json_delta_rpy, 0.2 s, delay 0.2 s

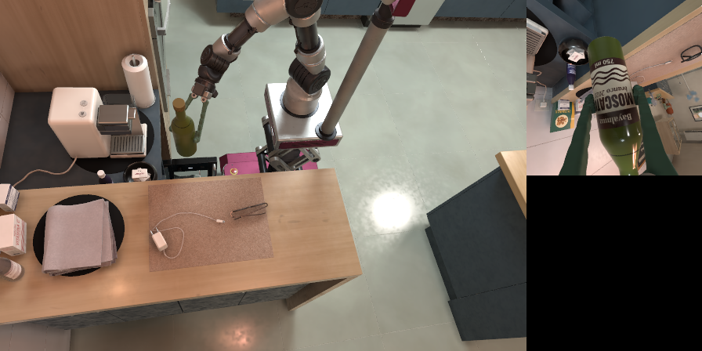R 517 226 1196, 44 68 -59, -84 54 0, 73. Camera 504 901 2219, -20 -43 -88, -98 15 14

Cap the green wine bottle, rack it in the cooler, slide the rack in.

{"arm": {"position": {"x": -0.4, "y": -10.7, "z": -18.7}, "rotation": {"roll": -1.2, "pitch": 0.7, "yaw": 0.9}, "grip": 0.67}}
